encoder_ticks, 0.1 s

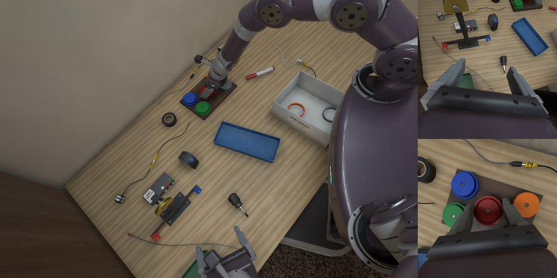R joints 13 56 35 64 114 7 54, 595 -287 43, 48 0 -88, 1 -100 0, 66. L joints 44 23 26 118 75 45 16, 379 283 221, 46 -50 -73, -76 -65 -3, 94. Torso joints 794. Base. Camera 321 277 842, 23 -38 -90, -96 -26 -14
2198,2683,2447,2773,3344,2130,2660,66,2547,2309,2342,3394,2903,2558,2227,94,794,0,0,2048

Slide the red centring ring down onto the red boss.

2197,2680,2483,2737,3361,2131,2644,56,2547,2309,2342,3394,2903,2559,2227,94,794,0,0,2048
